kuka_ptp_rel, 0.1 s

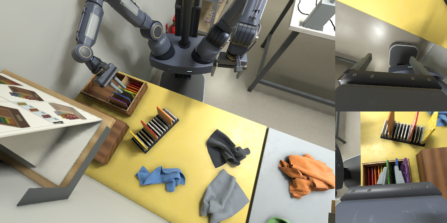R joints 33 21 22 86 8 68 -90, 496 -268 140, 17 55 -82, 96 -30 0, 20. L joints -22 3 -12 104 -20 78 15, 369 231 172, 0 0 -100, 0 -100 0, 110. Torso joints 370. Base. Camera 884 56 801, -41 -10 -91, -16 99 -4

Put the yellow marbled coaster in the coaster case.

R: PTP_REL {A1 -1.86, A2 1.89, A3 -0.25, A4 -2.12, A5 -0.69, A6 -1.05, A7 2.49}
L: PTP_REL {A1 -0.01, A2 -0.08, A3 0.00, A4 0.06, A5 -0.01, A6 0.00, A7 0.01}
